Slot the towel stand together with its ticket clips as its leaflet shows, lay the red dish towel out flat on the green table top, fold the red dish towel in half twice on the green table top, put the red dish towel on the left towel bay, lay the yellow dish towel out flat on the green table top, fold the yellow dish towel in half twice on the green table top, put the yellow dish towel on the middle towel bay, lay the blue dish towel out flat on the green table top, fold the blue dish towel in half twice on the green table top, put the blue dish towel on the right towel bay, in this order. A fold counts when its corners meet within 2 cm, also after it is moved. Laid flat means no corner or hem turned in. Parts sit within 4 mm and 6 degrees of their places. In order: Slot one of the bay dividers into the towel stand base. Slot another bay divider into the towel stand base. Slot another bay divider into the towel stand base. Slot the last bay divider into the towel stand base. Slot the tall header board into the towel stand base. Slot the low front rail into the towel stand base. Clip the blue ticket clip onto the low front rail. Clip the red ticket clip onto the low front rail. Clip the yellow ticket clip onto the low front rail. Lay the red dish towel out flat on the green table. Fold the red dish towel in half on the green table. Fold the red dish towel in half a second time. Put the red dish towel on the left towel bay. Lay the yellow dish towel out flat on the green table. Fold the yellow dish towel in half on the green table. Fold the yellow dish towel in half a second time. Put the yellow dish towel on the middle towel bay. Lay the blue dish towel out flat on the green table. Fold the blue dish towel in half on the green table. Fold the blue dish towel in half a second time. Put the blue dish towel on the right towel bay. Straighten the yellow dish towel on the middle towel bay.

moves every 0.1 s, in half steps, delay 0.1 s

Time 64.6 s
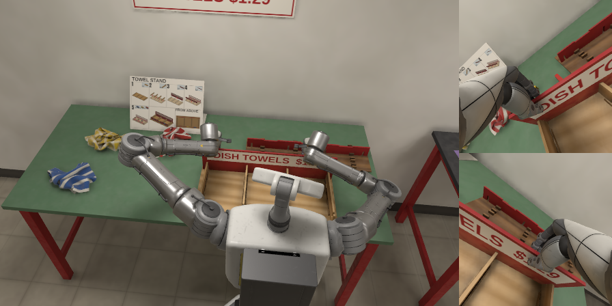C544 R598806552499600499511501599007t516537635i525559635m507560636r489559631e664786478 L492805564500600499488499401006t516463635i524441635m506440635r489441632e416734488

R501478498t499493500i500508500m500509500r500509500 L499478497t499507500i500488500m500492500r500491500
R501464498t499492500i500510500m500510500r500509500 L501464498t499507500m500491500
R500454496t499495500r500508500 L501454498t499504500i500493500r500492500
R499456497t500499500i500504500r500504500 L501456498t500501500
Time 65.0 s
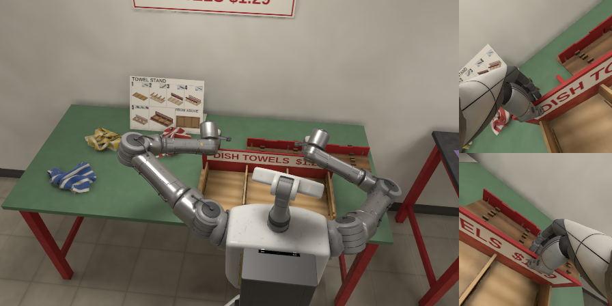C544 R598803552499600499512501599017t516533635i525565635m507566636r489566631e664784479 L491803564500600499489499401018t516468635i524434636m506434635r489435632e416732487

R501474498 L501474498i501500500
hold
L501498498
hold
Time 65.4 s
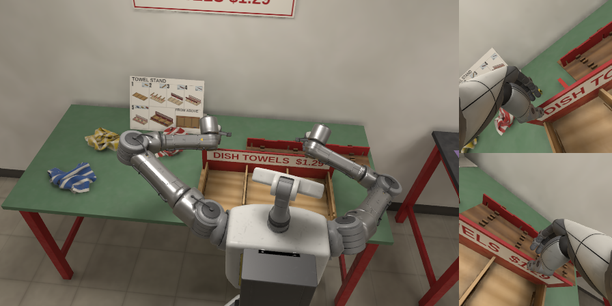C544 R598796552499600499512501599025t515530635i525571635m507571636r489571631e664781481 L492796564500600499489499401024t515470635i525429636m506429635r489429632e416730486

hold
hold
R504498498 L503498499
R505498499
L503498499
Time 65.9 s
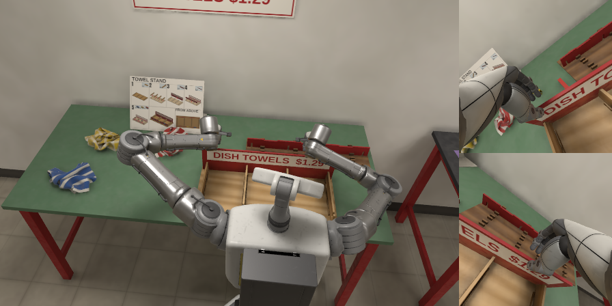C544 R598796552499600499512501599025t515530635i525571635m507571636r489571631e664781481 L492796564500600499489499401024t515470635i525429636m506429635r489429632e416730487

hold
hold
R509494505 L509494505
R523490513 L520492514
R543488525501500498500 L536488525501500498500
